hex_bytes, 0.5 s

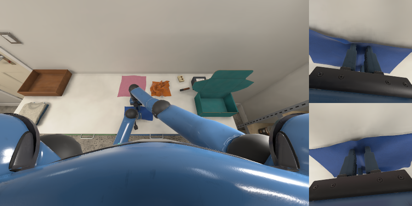R -149 830 369, -1 97 -26, 100 1 -1, 22. L -146 830 294, 0 96 26, -100 0 0, 22. Base. Head 0 63. Camera 847, 0 89 46, 100 0 0

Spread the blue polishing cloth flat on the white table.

8067FD7FF7F27F37FEA998057FB7F77E7806805A7A800800800800800
